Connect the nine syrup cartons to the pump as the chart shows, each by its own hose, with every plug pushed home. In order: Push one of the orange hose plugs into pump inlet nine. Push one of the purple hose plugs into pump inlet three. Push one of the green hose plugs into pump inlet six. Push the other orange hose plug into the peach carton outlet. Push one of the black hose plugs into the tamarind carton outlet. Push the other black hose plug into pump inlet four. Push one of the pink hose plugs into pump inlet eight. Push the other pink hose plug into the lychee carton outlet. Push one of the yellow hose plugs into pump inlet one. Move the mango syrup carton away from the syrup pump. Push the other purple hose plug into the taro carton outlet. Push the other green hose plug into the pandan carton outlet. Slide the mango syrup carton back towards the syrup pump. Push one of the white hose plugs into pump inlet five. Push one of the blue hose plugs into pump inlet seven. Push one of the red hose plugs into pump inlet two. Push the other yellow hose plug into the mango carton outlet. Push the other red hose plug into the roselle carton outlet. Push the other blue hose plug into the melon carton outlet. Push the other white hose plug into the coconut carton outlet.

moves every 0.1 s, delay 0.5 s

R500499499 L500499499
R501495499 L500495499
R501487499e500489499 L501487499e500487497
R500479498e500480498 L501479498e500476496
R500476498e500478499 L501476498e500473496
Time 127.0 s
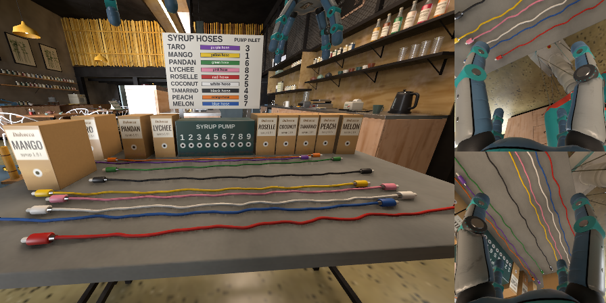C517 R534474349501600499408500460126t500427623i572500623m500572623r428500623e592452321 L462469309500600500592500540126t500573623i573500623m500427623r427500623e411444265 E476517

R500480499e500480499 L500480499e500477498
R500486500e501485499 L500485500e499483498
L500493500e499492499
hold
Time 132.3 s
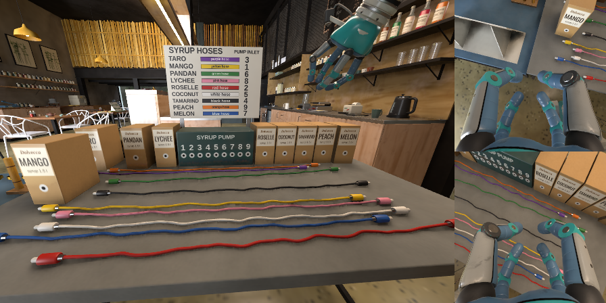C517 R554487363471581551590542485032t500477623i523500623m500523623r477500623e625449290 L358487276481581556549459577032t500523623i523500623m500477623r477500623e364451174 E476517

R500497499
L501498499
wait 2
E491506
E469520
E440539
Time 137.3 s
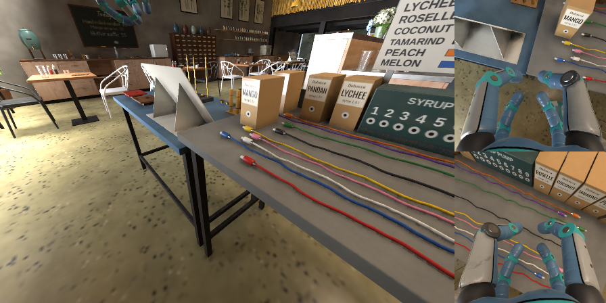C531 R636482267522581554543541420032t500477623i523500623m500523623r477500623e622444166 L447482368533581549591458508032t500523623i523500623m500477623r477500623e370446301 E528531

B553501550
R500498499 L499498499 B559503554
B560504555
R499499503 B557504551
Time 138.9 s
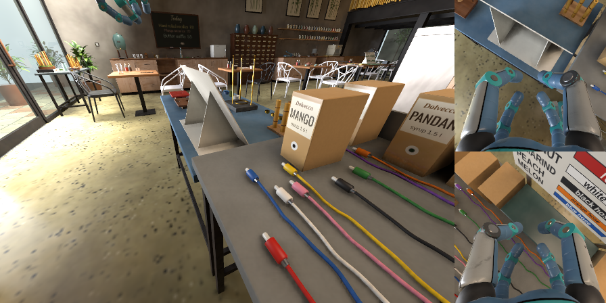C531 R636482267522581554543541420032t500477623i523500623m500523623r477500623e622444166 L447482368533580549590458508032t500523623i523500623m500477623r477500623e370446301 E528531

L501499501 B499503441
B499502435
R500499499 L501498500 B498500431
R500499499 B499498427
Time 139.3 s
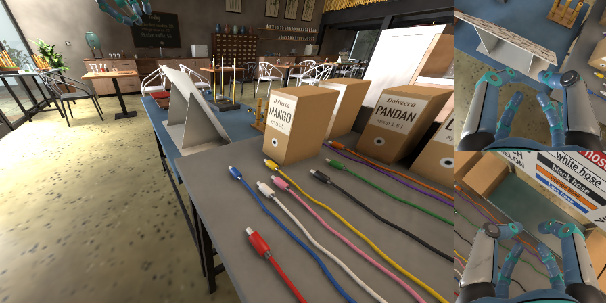C531 R636482267522581554543541420032t500477623i523500623m500523623r477500623e622444166 L447482368533581549590458508032t500523623i523500623m500477623r477500623e370446301 E528531

B499496423
R501499500 L501499500 B498495418
B498493415
L500498499 B497491416
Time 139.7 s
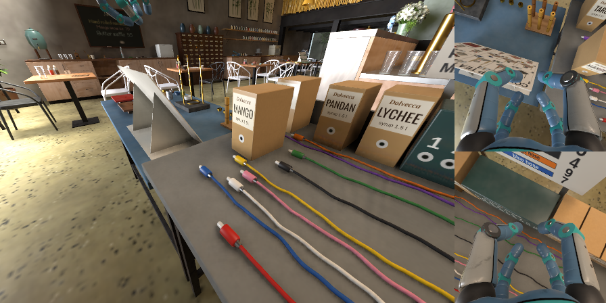C531 R636482266522581554543541420032t500477623i523500623m500523623r477500623e623444169 L447482368533581549591458508032t500523623i523500623m500477623r477500623e368446298 E528531

B497489416
B497487415
B497485417
B496483421
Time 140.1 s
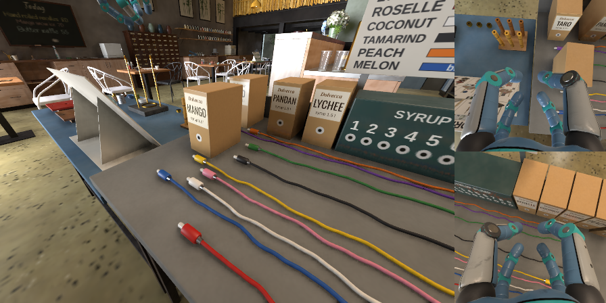C531 R637482266522581554543541420032t500477623i523500623m500523623r477500623e622444165 L447482368533581549590458508032t500523623i523500623m500477623r477500623e370446301 E528531

R500498499 B496481425
B497478427
B498476430
R501499501 B499475438
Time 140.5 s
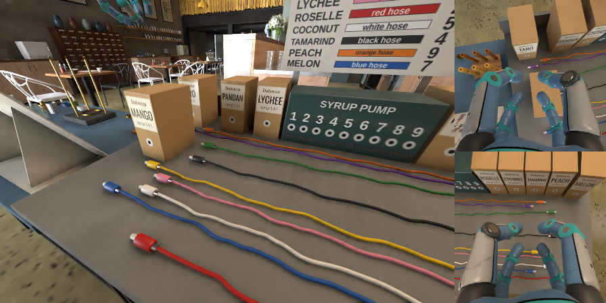C531 R637482266522581554543541420032t500477623i523500623m500523623r477500623e624444169 L447482368533581549591458508032t500523623i523500623m500477623r477500623e368446298 E528531

B500474444
B501472449
R500499500 L500499499 B502471458
B503470468
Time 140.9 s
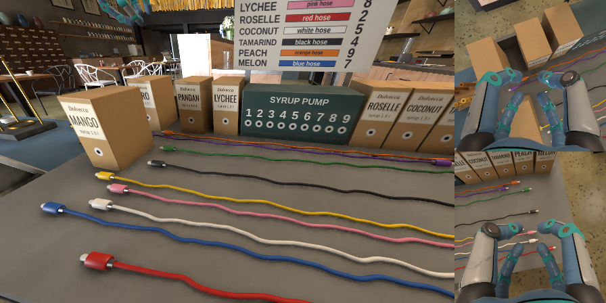C531 R637482266522581554543541420032t500477623i523500623m500523623r477500623e623444168 L447482368533581549590458508032t500523623i523500623m500477623r477500623e368446299 E528531

B503469479
R500498501 L499498500 B503468492
hold
R499498499
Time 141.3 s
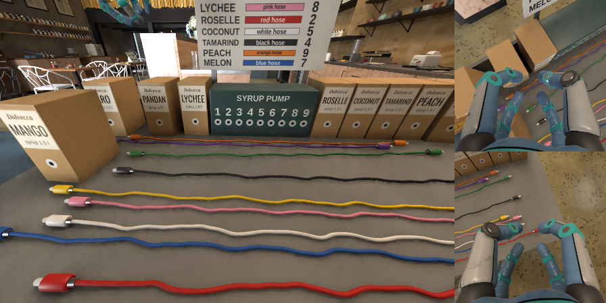C531 R637482266522581554543541420032t500477623i523500623m500523623r477500623e622444165 L447482368533581549591458508032t500523623i523500623m500477623r477500623e370446301 E528531

L499498498
hold
L499499500
hold
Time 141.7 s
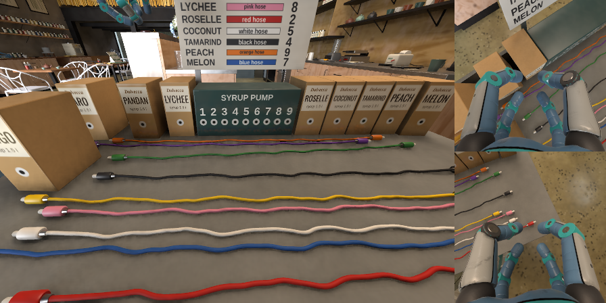C531 R637482267522581554543541420032t500477623i523500623m500523623r477500623e622444165 L447482368533581549591458508032t500523623i523500623m500477623r477500623e370446300 E528531

hold
hold
L498504496500495500500 B500500500
L496510493500490499500
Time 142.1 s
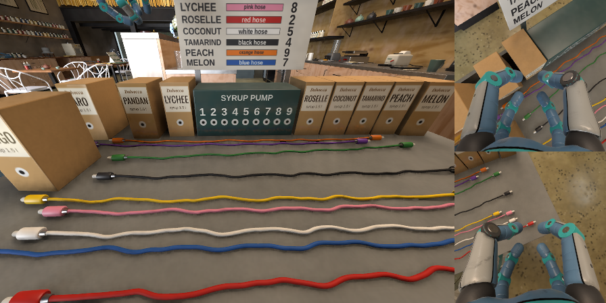C531 R637482267522581554543541420032t500477623i523500623m500523623r477500623e622444166 L447482368533581549591458508032t500523623i523500623m500477623r477500623e370446301 E528531

L494514488501486499500
R499499500 L491517487501482499500
R500499503 L491520488500481499500
L491520487500481499500
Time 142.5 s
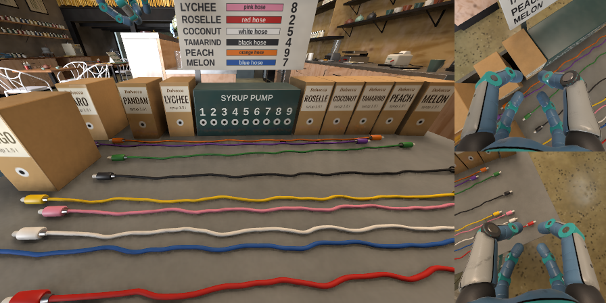C531 R636482267522581554544541420032t500477623i523500623m500523623r477500623e622444165 L446483368531581550590458511032t500523623i523500623m500477623r477500623e369446300 E528531

L492518486501481499500
R499498497 L493518487501481499500
L494519490500481499500
L493520491500481499500
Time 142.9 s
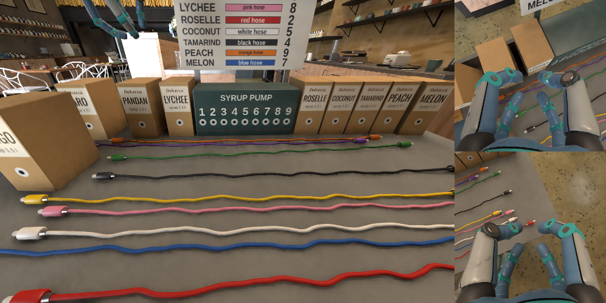C531 R636482267522581554543541420032t500477623i523500623m500523623r477500623e622444165 L443490363521580556585457529032t500523623i523500623m500477623r477500623e368446299 E528531

R500498499 L493520491501482499500
L492521491501482499500
L492520493501481499500
L492521495501481499500
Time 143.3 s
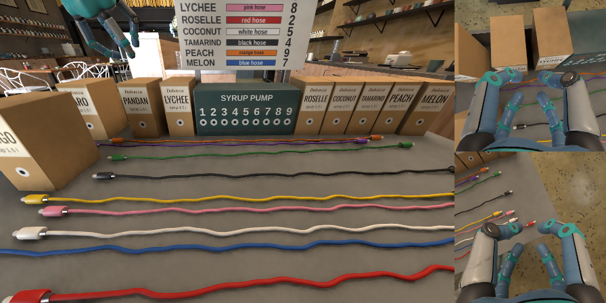C531 R636482267522581554543541420032t500477623i523500623m500523623r477500623e622444166 L440499358505579561573455552032t500523623i523500623m500477623r477500623e369447300 E528531

R500499500 L492521497501481499500
L491521499501481500500
L491521501501481500500e512513515
L491521503501481499500
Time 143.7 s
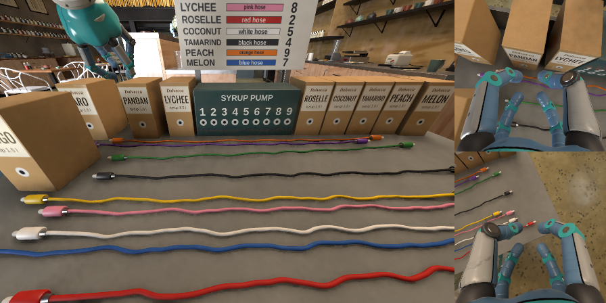C531 R637482267522581554543541420032t500477623i523500623m500523623r477500623e622444166 L436508355489579561555454569032t500523623i523500623m500477623r477500623e372451306 E528531

L491520505501481499500
L491521506501482500500
L491521507501482500500
L491520508501481500500
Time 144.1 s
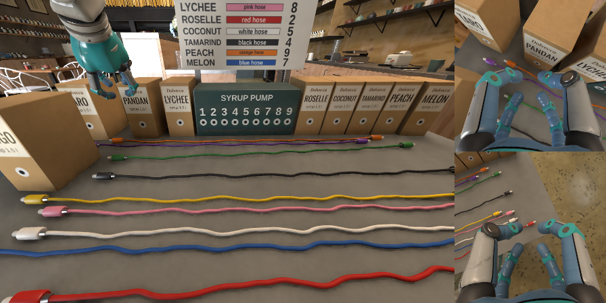C531 R637482267522581554543541420032t500477623i523500623m500523623r477500623e622444166 L432519354473578556533453582032t500523623i523500623m500477623r477500623e376458313 E528531

L491519508501481500500
L491520509501482500500
L491520509502482500500
L492519509502482500500
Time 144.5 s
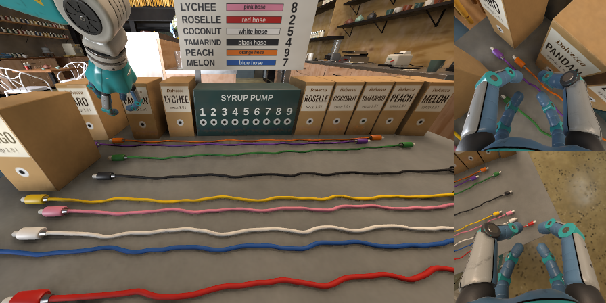C531 R637482267522581554543541420032t500477623i523500623m500523623r477500623e622444166 L427530357457577546505451587032t500523623i523500623m500477623r477500623e382466319 E528531

L493516507501485500500
L495512506501488500500
L497506503500493500500
L499501500500498500500
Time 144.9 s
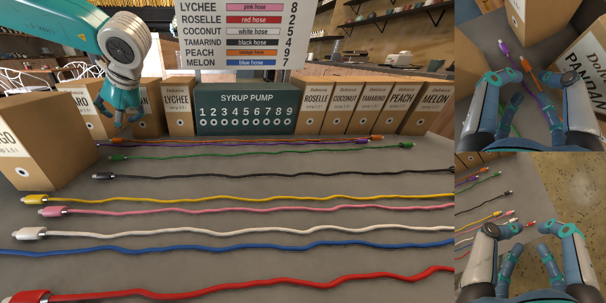C531 R637482267522581554543541420032t500477623i523500623m500523623r477500623e622444166 L424538360446577535484450585032t500523623i523500623m500477623r477500623e386472322 E528531

hold
hold
L491503503500500500500
L483509506500499500500
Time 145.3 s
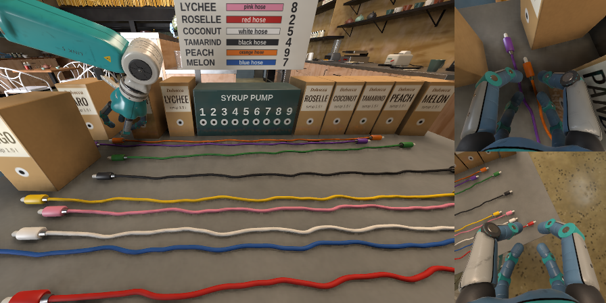C531 R637482267522581554543541420032t500477623i523500623m500523623r477500623e622444166 L421545363440576523466449579032t500523623i523500623m500477623r477500623e390478324 E528531

L480511506
L482511506500499500500
L489511503
L495510501
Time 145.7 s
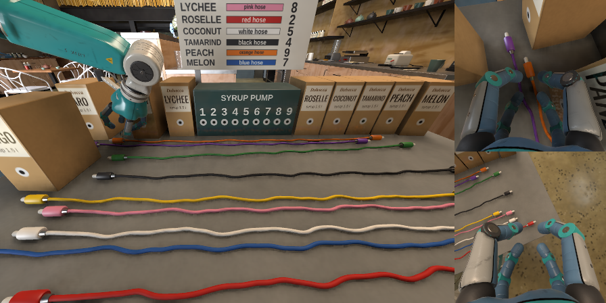C531 R637482267522581554543541420032t500477623i523500623m500523623r477500623e622444166 L419546363440576524466448578032t500523623i523500623m500477623r477500623e389478324 E528531

L498509500
L499508500
L500505499
Lm500498501
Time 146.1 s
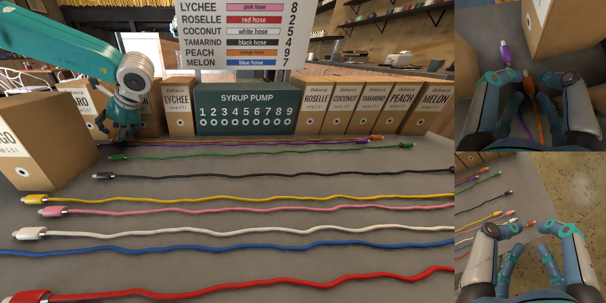C531 R637482267522581554543541420032t500477623i523500623m500523623r477500623e622444166 L412552366439576522464449578032t500523623i523500623m500477623r477500623e387479322 E528531

Lm500496502
Lm500495503
Lt500496500i497500500m500499502r503500500
Li496500500m500501502r504500500
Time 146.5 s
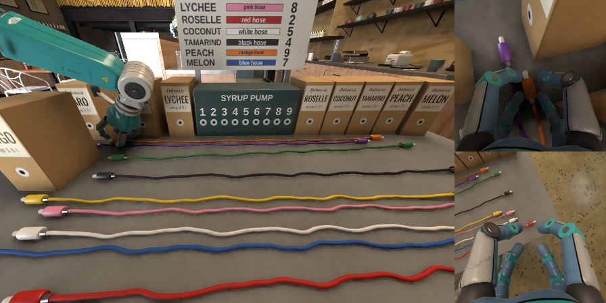C531 R637482267522581554543541420032t500477623i523500623m500523623r477500623e622444166 L412555366439576522464449578030t500523623i523500623m500480622r477500623e387481323 E528531

Lt500495500m500502501
Lt500495500i496500500m500497501r499500500
Lt500496500i496500500
Lt500495500i496500500
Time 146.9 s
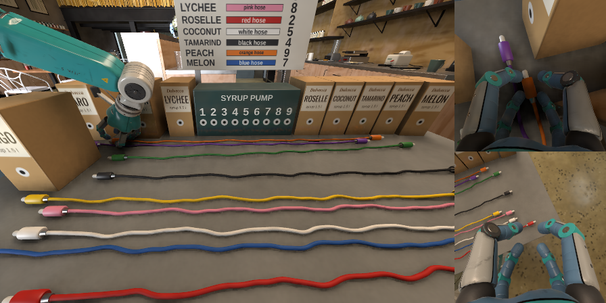C531 R637482267522581554543541420032t500477623i523500623m500523623r477500623e622444166 L412555366439576522464449578028t500523623i523500623m500481622r477500623e387481323 E528531

Lt500496500i496500500
Lt500495500i496500500
Lt500495500i496500500
Lt500495500i496500500
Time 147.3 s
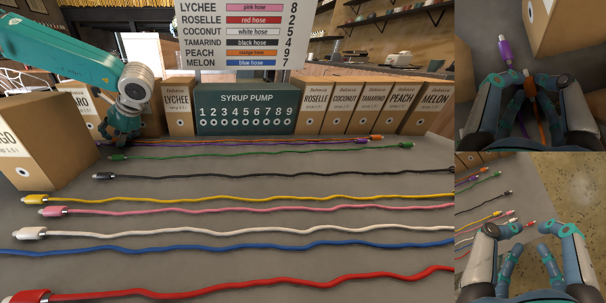C531 R637482267522581554543541420032t500477623i523500623m500523623r477500623e622444166 L412555366439576522464449578020t500517623i518500623m500483622r478500623e387481323 E528531

Lt500495500i496500500
Lt500495500i495500500
L499500500t500501500i495500500
L499497499t500493496i491500495m500506498r510500497
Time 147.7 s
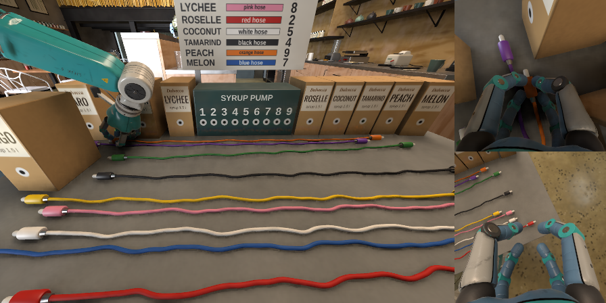C531 R637482267522581554543541420032t500477623i523500623m500523623r477500623e622444166 L412555366439576522464449578014t500510623i513500623m500483621r477500623e387481323 E528531

L499493497i491500495m500507498
L500486494
L500479491i493500496m500506498r508500497
L500474489t500494497i491500495m500508497r509500496
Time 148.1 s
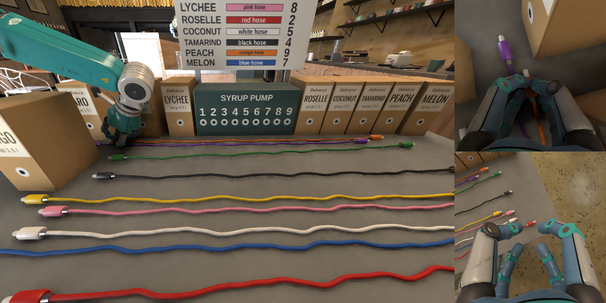C531 R637482267522581554543541420032t500477623i523500623m500523623r477500623e622444166 L412555366439576522464449578011t500507624i510500624m500482622r477500623e387481323 E528531

L500473489t500493496i490500494m500509496r510500495
L500482492t500492496i489500493m500510495r511500495e496487498
Lt500492495i488500492m500511494r512500494
Lt500491494i487500491m500513493r513500494
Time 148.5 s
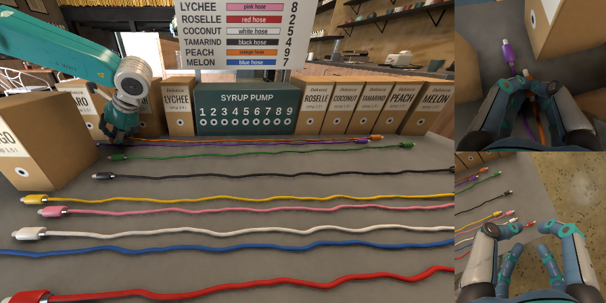C531 R637482267522581554543541420032t500477623i523500623m500523623r477500623e622444166 L412550363439576523465449578007t500504622i508500622m500484622r480500622e385478322 E528531

Lt500490494i485500491m500514493r514500494
Lt500490494i484500491m500515492r515500493
Lt500489493i483500489m500517491r516500492
Li482500488m500518490r517500492
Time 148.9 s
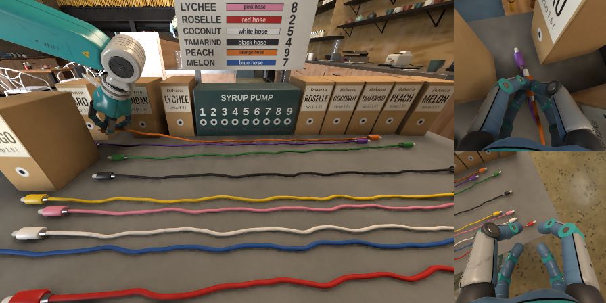C531 R637482267522581554543541420032t500477623i523500623m500523623r477500623e622444166 L412543360439576523465448578006t500504622i508500622m500484622r481500622e384474321 E528531

Lt500488492i481500487m500519489r518500491
L500500500t500487491i480500486m500520488r519500490
L500506500i479500485m500521487r520500489
L499513500t500486490i478500484m500522486r521500488
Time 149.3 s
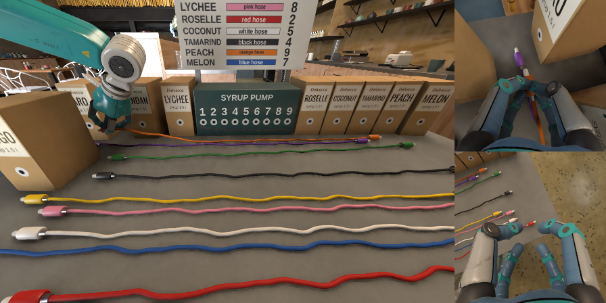C531 R637482267522581554543541420032t500477623i523500623m500523623r477500623e622444166 L412543360439576523464449578005t500503622i507500622m500484622r482500622e384473321 E528531

L499516499t500486490i477500483m500523485
L500515499t500485489i476500482m501524484r522499487
L500515500i475500481m501525483r523499486
L500513500t500484488i474500480m501526482r524499485
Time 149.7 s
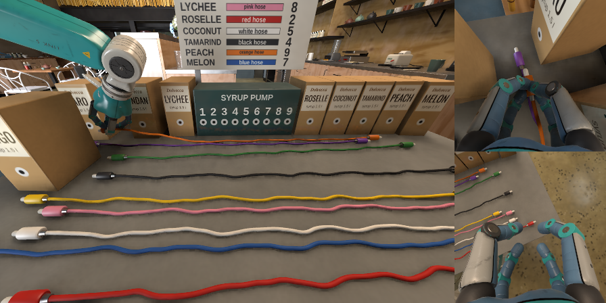C531 R637482267522581554543541420032t500477623i523500623m500523623r477500623e622444166 L412544360439576522464449578004t500502621i507500622m500484622r482500622e384474321 E528531

L500506499t500483487i473500478m501527481r525499484
Lr527500482
Lt500482486i471500476m500528480r528500481
L498501500t500481485i471500475m500529479r529500480
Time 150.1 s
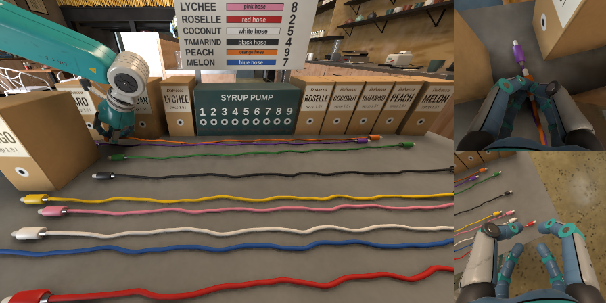C531 R637482267522581554543541420032t500477623i523500623m500523623r477500623e622444166 L412552360439576522464449578004t500502621i507500622m500484622r483500622e385479321 E528531

Li470500474m500530478r530500479
Lt500480484i469500473m500531477r531500478
Lt500487489i476500481m500526483r526500484
Lt500503498i494500494m500511494r511500494
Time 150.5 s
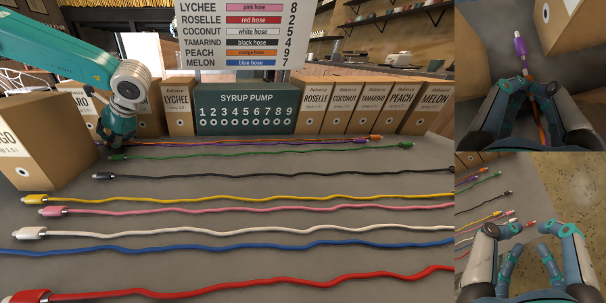C531 R637482267522581554543541420032t500477623i523500623m500523623r477500623e622444166 L412554360439576523464448578004t500502621i507500622m500484622r483500622e386480322 E528531

Lt500518502i512500500m500496500r497500500
Lt500521503i516500502m500492501r494500501
Lm500491502r493500502
Lm500494502r495500502
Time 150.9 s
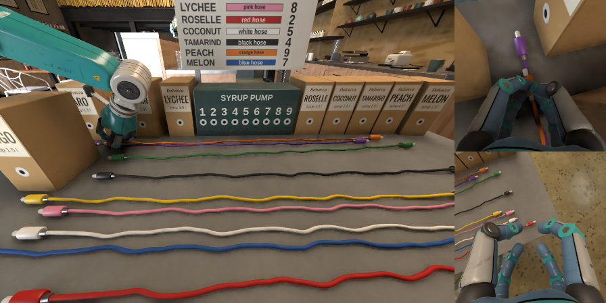C531 R637482267522581554543541420032t500477623i523500623m500523623r477500623e622444166 L412554360439576523464448578004t500502621i507500622m500484622r483500622e386480322 E528531

Lm500498501r498500501
hold
L504493499m500501500r501500500
L510487497
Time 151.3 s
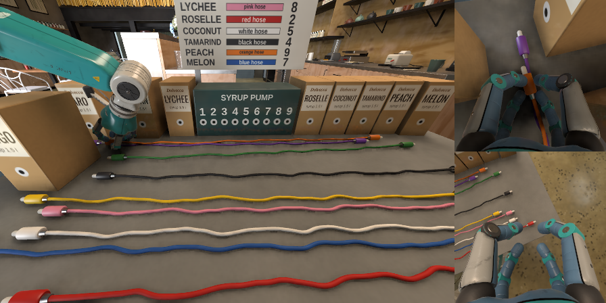C531 R637482267522581554543541420032t500477623i523500623m500523623r477500623e622444166 L412554360439576522464449578026t500519622i518500622m500480622r479500622e386480322 E528531

L519478494
L526470493
L520477495
L508490497
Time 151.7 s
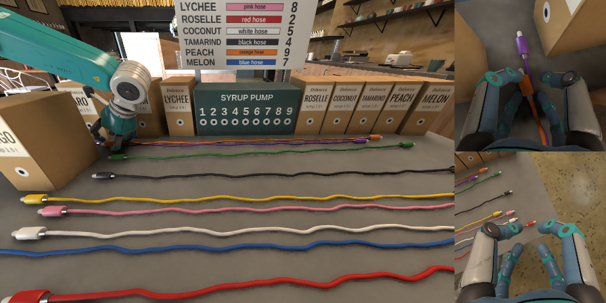C531 R637482267522581554543541420032t500477623i523500623m500523623r477500623e622444166 L412554360439576522464449578034t500523623i523500623m500476623r476500623e386480322 E528531

hold
hold
L493503500499496500500
L487507501497493500500
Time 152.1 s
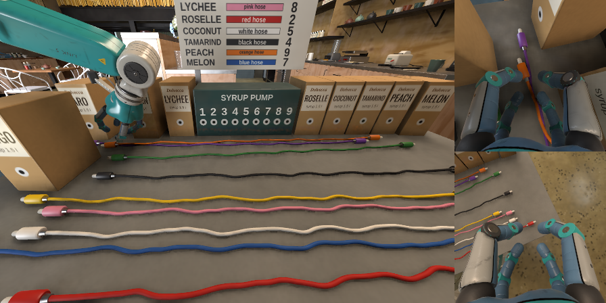C531 R637482267522581554543541420032t500477623i523500623m500523623r477500623e622444166 L422544358439576523465448578033t500523623i523500623m500477623r477500623e389478324 E528531

L484508502497491500500
L484508502497490501500
L484508501496491501500
L486509501496492500500
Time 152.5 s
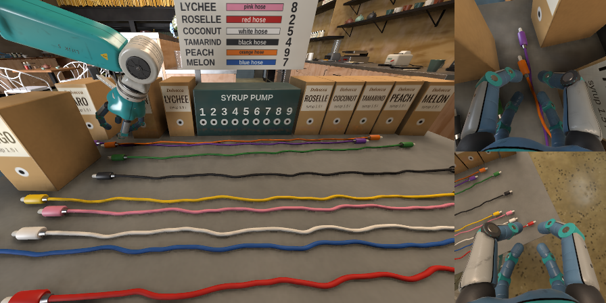C531 R637482267522581554543541420032t500477623i523500623m500523623r477500623e622444166 L422544358439576522464449578033t500523623i523500623m500477623r477500623e389478324 E528531

L489509501498494500500
L494510500499497500500
L498510500
L500510500
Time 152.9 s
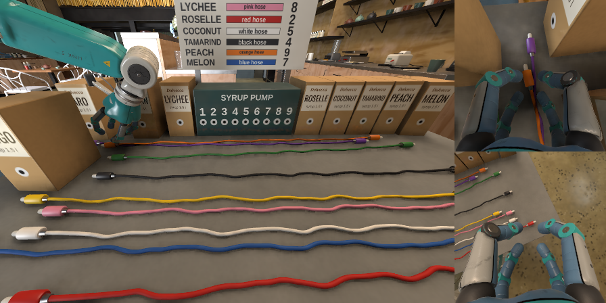C531 R637482267522581554543541420032t500477623i523500623m500523623r477500623e622444166 L414549358436576508453453574033t500523623i523500623m500477623r477500623e388479323 E528531

L500505499
hold
Lr497500501
L499500499r496500501
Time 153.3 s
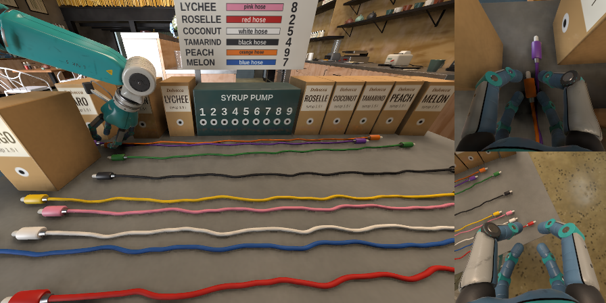C531 R637482267522581554543541420032t500477623i523500623m500523623r477500623e622444166 L411554359436577502448455573033t500523623i523500623m500477623r477500623e389482323 E528531

Lt500496500i496500500m500504500r502500501
Li495500500m500505500r503500501
Lt500496500i495500500m500505500r503500501
L499500499t500496500i495500500m500500499r498500500
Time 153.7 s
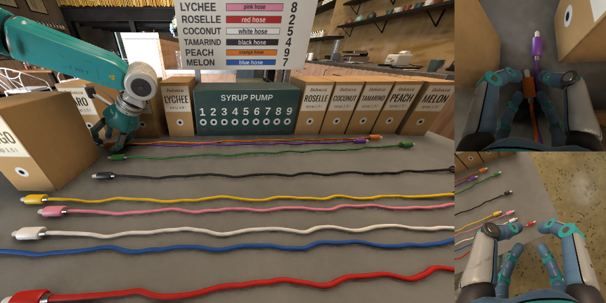C531 R637482267522581554543541420032t500477623i523500623m500523623r477500623e622444166 L411555359436577502448454572032t500523623i523500623m500477623r479500622e389483323 E528531

Lt500496500i495500500m500500499r497500500
Lt500496500i495500500
Lt500496500i495500500r498500501
Lt500496500i495500500r498500501
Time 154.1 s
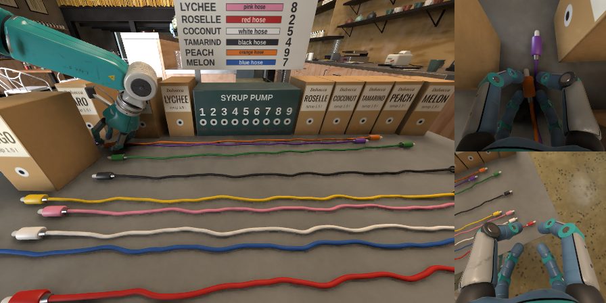C531 R637482267522581554543541420032t500477623i523500623m500523623r477500623e622444166 L411555359436577502448454572026t500519623i519500623m500480624r482500623e389483323 E528531

Lt500496500i494500500
Lt500496500i496500499
Lt500496500i499500499
L500500499500500500500t500496500i500500499
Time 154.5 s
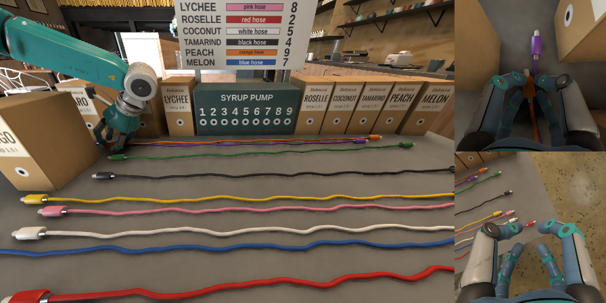C531 R637482267522581554543541420032t500477623i523500623m500523623r477500623e622444166 L411555359436577502448454572021t500515623i514500623m500479623r481500622e389483323 E528531

Lt500496500
Lt500495500
Lt500494496i489500494m500510496r508500497
Lt500482487i472500481m500527485r525500486
